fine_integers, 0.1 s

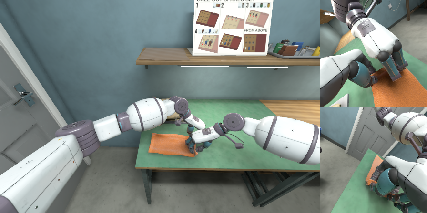R 606 -190 815, 2 13 -99, 10 99 13, 2, tips 22 48 152, 30 71 154, 6 70 153. L 691 -203 815, 0 0 -100, 10 99 0, 0, tips 21 -48 153, 30 -67 155, 6 -64 155. Base. Head 0 37. Camera 224 0 1403, 80 0 -60, 0 -100 0
60609,-19025,81538,1549,31183,2007,234,2224,4794,15153,2970,7124,15384,634,7012,15299,69147,-20316,81532,1642,31328,46,0,2137,-4806,15346,2987,-6696,15541,575,-6432,15483,0,0,0,3,6477

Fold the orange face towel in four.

60680,-18601,82754,1468,31200,1734,0,2308,6119,14661,2945,6141,15037,631,6618,15201,69132,-20002,82643,1649,31329,-76,0,2325,-6838,14573,2904,-5236,14952,631,-5812,15149,0,-3,-5,-3,6476
